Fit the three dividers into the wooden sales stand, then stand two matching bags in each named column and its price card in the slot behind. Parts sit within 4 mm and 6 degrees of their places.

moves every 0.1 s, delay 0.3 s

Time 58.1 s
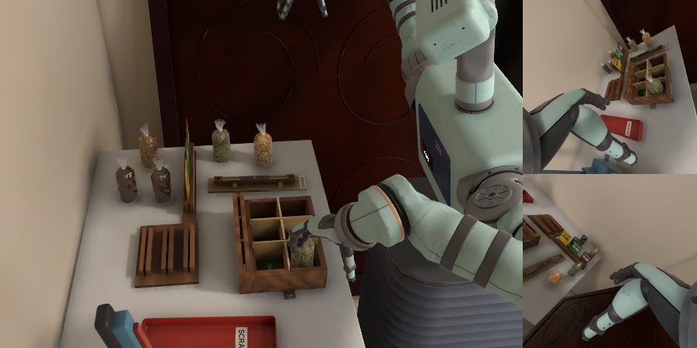C541 R523643559500600499400500492081t513490603i518589604m503590605e590645600 L522668393499600500577500436080t513510603i518411604m503411606e601630338

R488508515491506501500e496517502
R484511516490506500500e493519502
R480514516488505500500e491522502
R477518515487505500500e487525501
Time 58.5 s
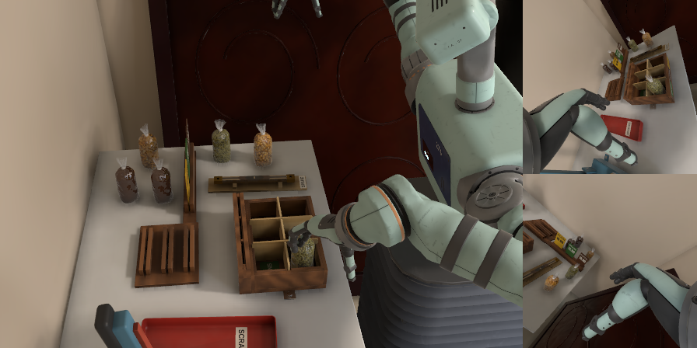C541 R519646564499599488400499498081t513490603i518589604m503590605e589652601 L522668393499600500577500436080t513510603i518411604m503411606e601630338

R473522512486505500500e483528500 Le498502499
R468526507486504499500e477530497
R463529500486502498500e473529495 L501499499
R459533491487501497500e468528492
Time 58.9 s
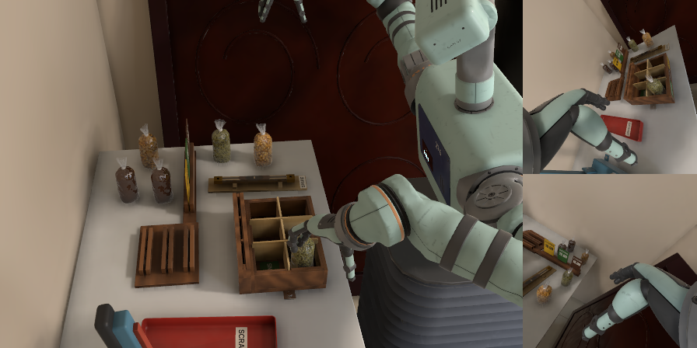C541 R509653571498595470400500506081t513490603i518589604m503590605e583663601 L523668393500600500577500436080t513510603i518411604m503411606e601631338

R455534482489500497500e461527488
R452532470491497497500e457522484
R452530459493495496500e453517480
R453527450496494497500e450511476
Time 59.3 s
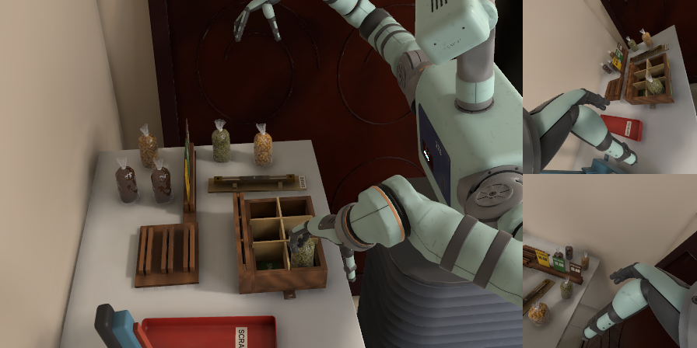C541 R491667569502587450401507508081t513490603i518589604m503590605e569674598 L522668393499600500577500436080t513510603i518411604m503411606e601630338

R454523441500493498500e449505472
R458518435503492499500e450497468
R463513433506492500500e452490466
R469508435509492501500e456483465
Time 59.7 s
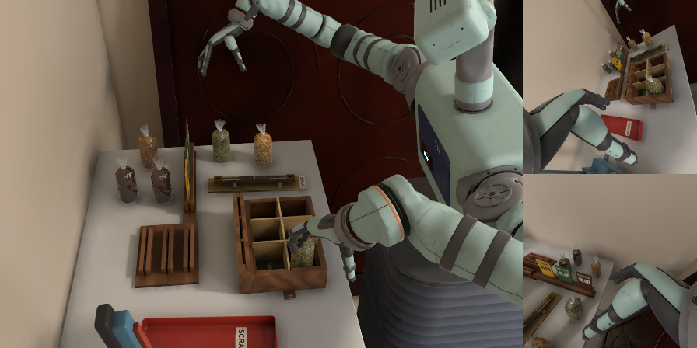C541 R469681549512582444401514498081t513490603i518589604m503590605e547678588 L522668393499600500577500436080t513510603i518411604m503411606e601630338

R473504438512492503500e460478463
R476499445513494505500e466473464
R479496453513496505500e471471464
R481492461514498505500e476469465
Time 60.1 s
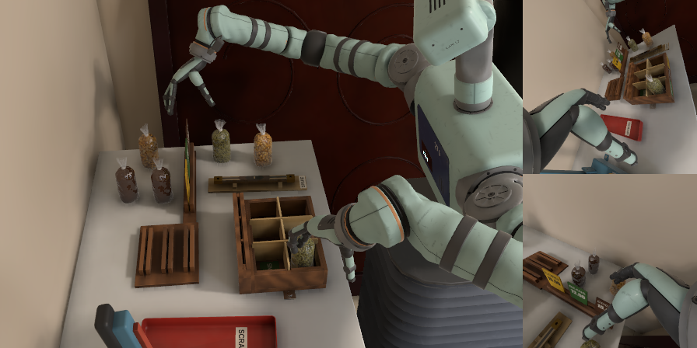C541 R453687521520587456402516487081t513490603i518589604m503590605e527671572 L522668393500600500577500436080t513510603i518411604m503411606e601630338

R483489470513499506500e482468468
R484487478512501507500e487470471
R485484485512502508500e491472474
R487483490510503507500e493477477
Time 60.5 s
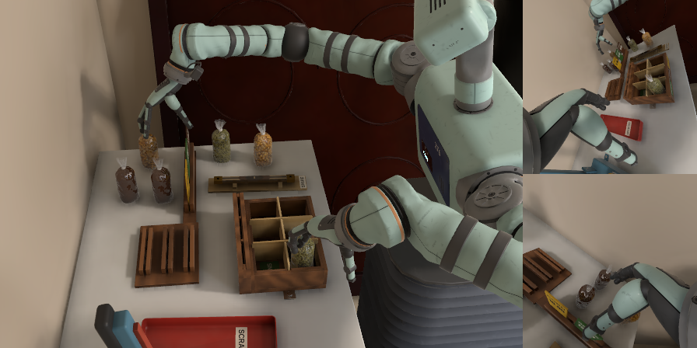C541 R443686502517596477402513484081t513490603i518589604m503590605e517657558 L522668393500600500577500436080t513510603i518411604m503411606e602630338

R489482494508503507500e496478481
R491484497507502506500e498481484 L501498501
R494487499506501505500e498487487
R497492500503501503500e499494492
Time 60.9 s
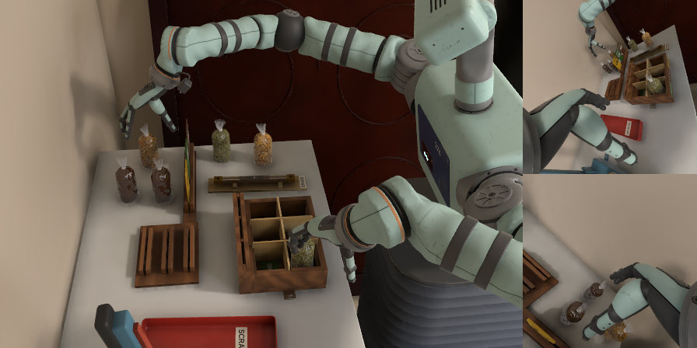C541 R436680496506600493401506489081t513490603i518589604m503590605e514645548 L523668393500600500577500436080t513510603i518411604m503411606e602630338

R499495500501501502500
hold
hold
hold
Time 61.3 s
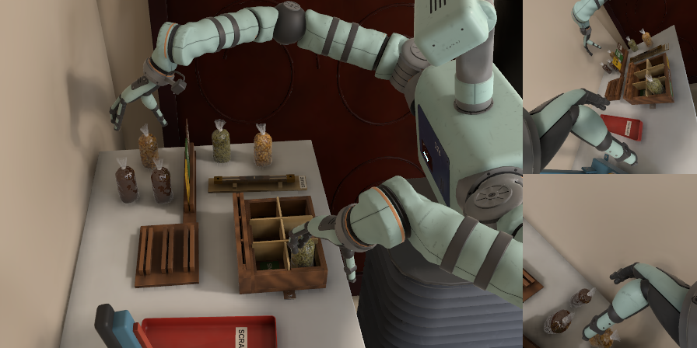C541 R433676496500600500400500491081t513490603i518589604m503590605e514641545 L523668393499600500577501436080t513510603i518411604m503411606e602630338

R502498501
R499502501t500505501i500495501m500494500
R492509501t500511501i500489501m500489500
R485518501t500511501i500488501m500488500
R479526501500500500500t500504501i500498500m500499500
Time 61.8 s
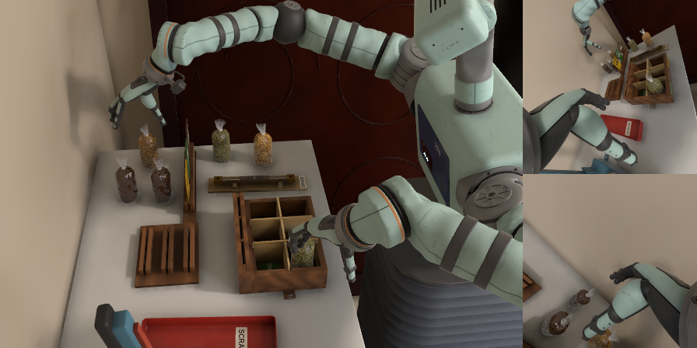C541 R433676496500600500400500491081t513490603i518589604m503589605e514641545 L522668393499600500577501436080t513510603i518411604m503411606e602630338

R478530501t500515500i500492500m500496500
R482529501500500500500t500503500i500497500m500496500
R488524501
R495517501t500503500i500496500m500497500
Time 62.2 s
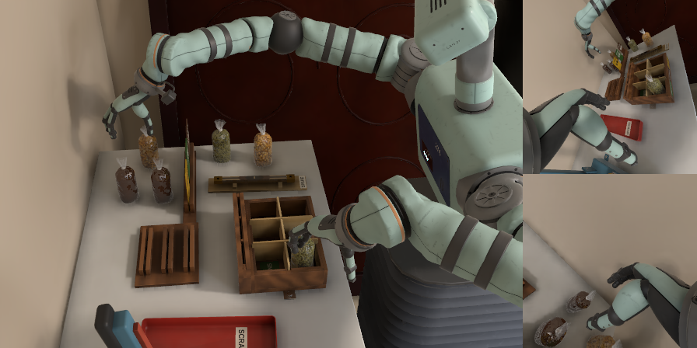C541 R425685496501600500400501491067t513500605i518579606m503580605e511649536 L522668393499600500577500436080t513510603i518411604m503411606e601630338

R500509501t501517498i500488499m500494499
Rt500501500i500499500m500498500
Rt500493500i500505500m500501500
hold
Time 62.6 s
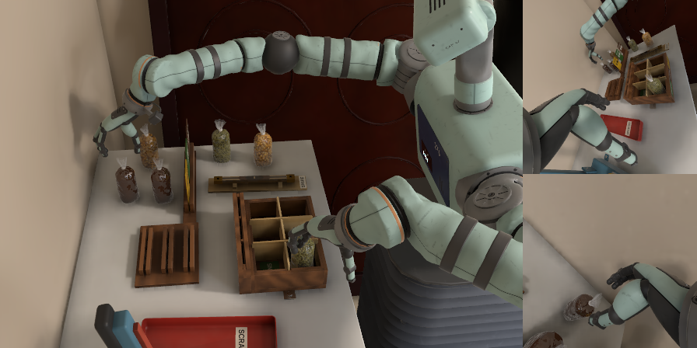C541 R420695496501600500400501491054t513507605i518572606m504575605e510654531 L522668393499600500577501436080t513510603i518411604m503411606e602630338

hold
hold
hold
hold
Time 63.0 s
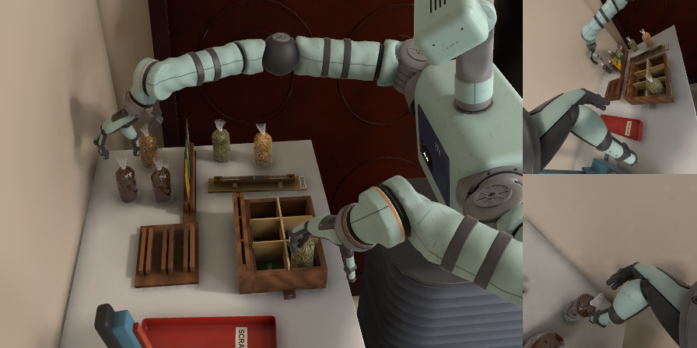C541 R420696496500600500400500491057t513505605i518574606m504574605e510654532 L522668393499600500577501436080t513510603i518411604m503411606e602630338

hold
R502498501
R503497502
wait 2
R502500501
R501508502
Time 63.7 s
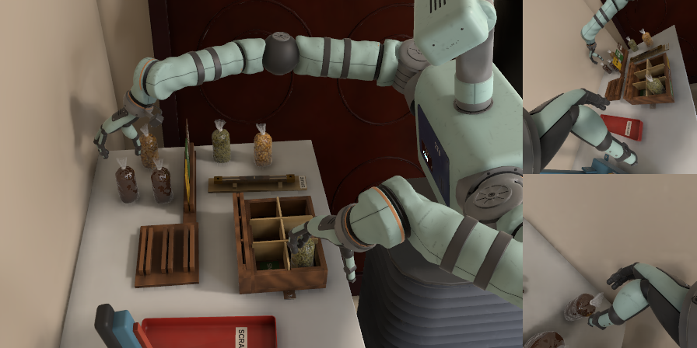C541 R420695496500600500400500491058t513504605i518574606m503574605e510653532 L522668393499600500577501436080t513510603i518411604m503411606e602630338

R501517502
R500525502
R501529502
R501525501
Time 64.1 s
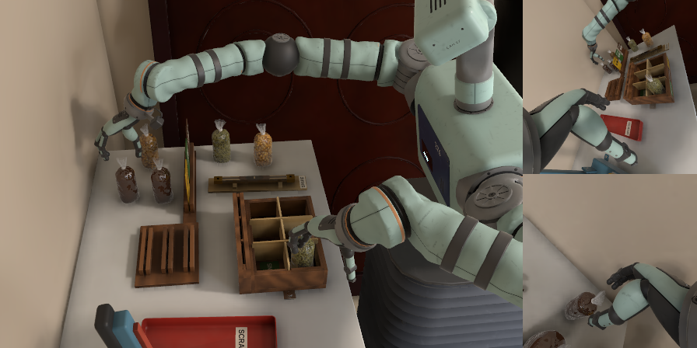C541 R420700496500600500400500491058t513504605i518574606m503574605e510656532 L523668393499600500577501436080t513510603i518411604m503411606e602630338

R502519501
R503511501
R502505501
hold
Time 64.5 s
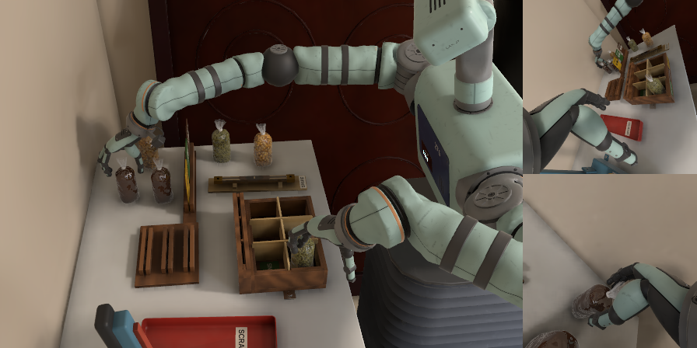C541 R420711496501600500400501491058t513504605i518574606m503574605e510662531 L522668393499600500577500436080t513510603i518411604m503411606e602630338

R502499501
hold
hold
hold
Rt500503499i500495499m500494500
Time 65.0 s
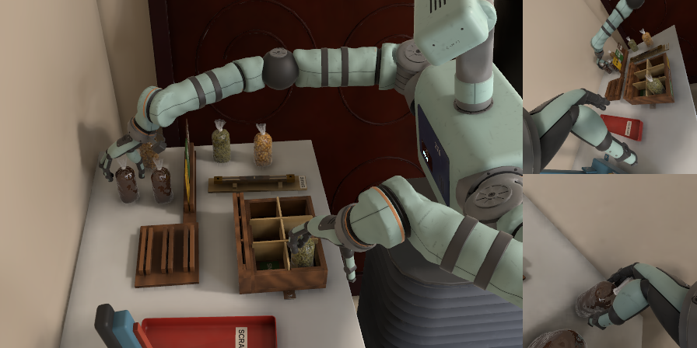C541 R420713496500600500400500491058t513504605i518574606m503574605e510663531 L522668393499600500577501436080t513510603i518411604m503411606e602630338

Rt500509499i500490499m500489500
Rt500510500i500493500m500493500
Rt500505500i500495500m500495500
Rt500504500i500496500m500497500
Rt500503500
Rm500499500
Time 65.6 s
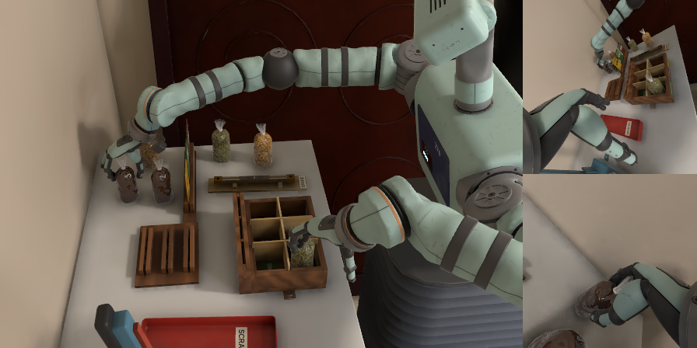C541 R420713496500600500400500491042t513512605i518567605m504566605e510663531 L522668393499600500577501436080t513510603i518411604m503411606e602630338

Rt500507499i500495499m500498499
Ri500495500
Rt500507499m500498500
Ri500496500m500498500
Rt500506499i500496499m500497500
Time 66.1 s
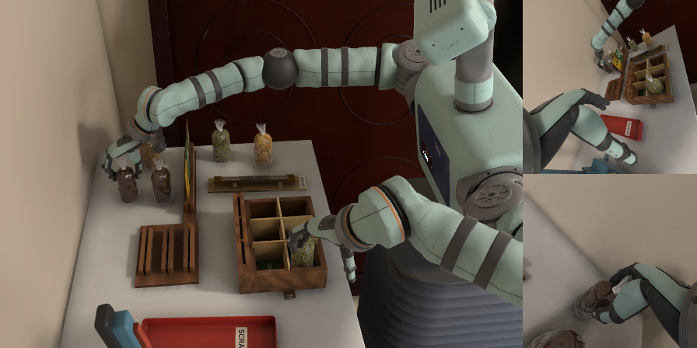C541 R420713496500600500400500491035t513515604i518563605m504563605e510663531 L522668393499600500577501436080t513510603i518411604m503411606e602630338

R502491501t500504500
R502480501t500503500i500497500
R504468500500499501500t500502500i500498500
R506457499500498500500t500501500e500477503
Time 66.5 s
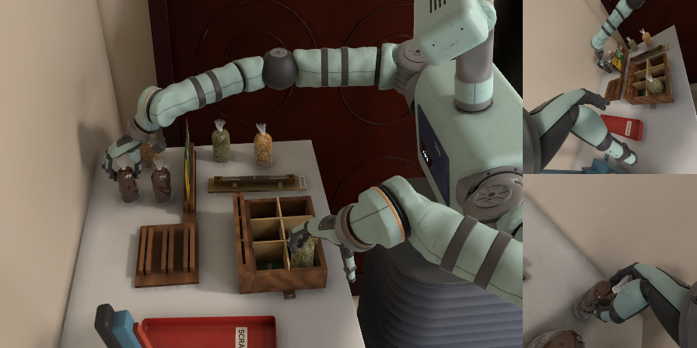C541 R420712496500600500400500491032t513517604i518562605m504560605e510662531 L522668393500600500577500436080t513510603i518411604m503411606e602630338

R510450497500496500500i500498500
R517450493500493500500i500499500
R525455488500490500500
R532462485500488500500t500501500
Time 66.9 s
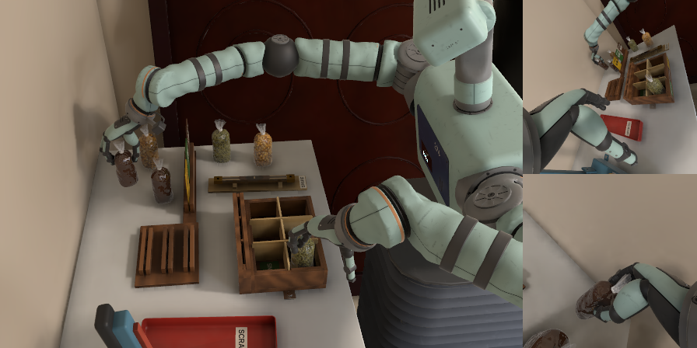C541 R421695495500600500401500488033t513515604i518562605m504560605e510653535 L522668393500600500577500436080t513510603i518411604m503411606e602630338

R539470482500487499500
R543479479500487499500
R545487477500487499500m500500501
R547492476499487499500e506493513
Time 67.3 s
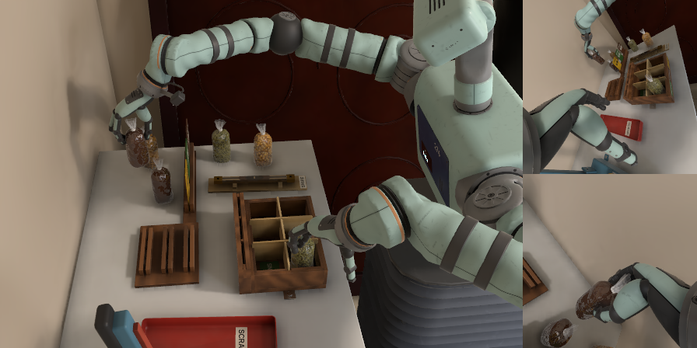C541 R435679489499600501404500471034t513515605i518562605m504560605e513645544 L522668393499600500577501436080t513510603i518411604m503411606e602630338

R547497476499487499500e505494510
R547502476500487499500
R547505476500487499500m500500499
R547506476499487499500
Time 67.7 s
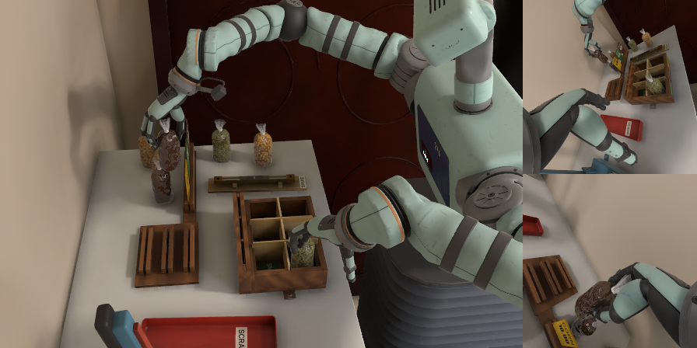C541 R454675478499600500412499453034t513515605i518562605m504561606e516641551 L522668393499600500577501436080t513510603i518411604m503411606e602630338

R547507476499488499500
R547508476500487499500
R547510476500487499500
R546512476500489499500
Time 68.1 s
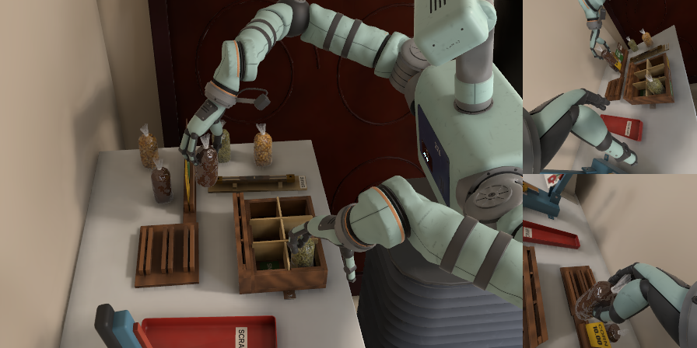C541 R475678467499600500422499437034t513515605i518562605m504561605e517641552 L522668393500600500577500436080t513510603i518411604m503411606e601630338

R543514478500492499500
R538517481499494499500
R528518486
R515516493500498499500
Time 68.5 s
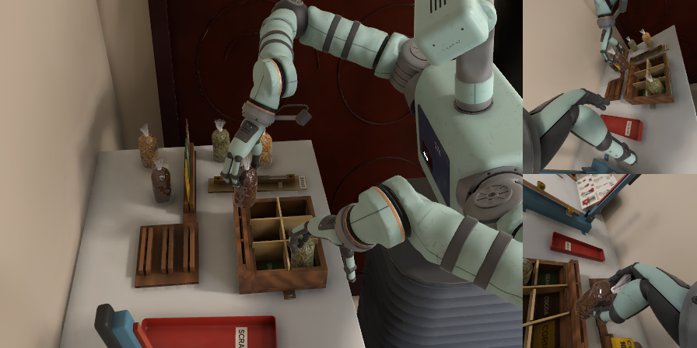C541 R494684457499600501433500426034t513515605i518562605m504561605e515641548 L523668393499600500577500436080t513510603i518411604m503411606e601630338

R506511499500499500500
R502504501
hold
hold
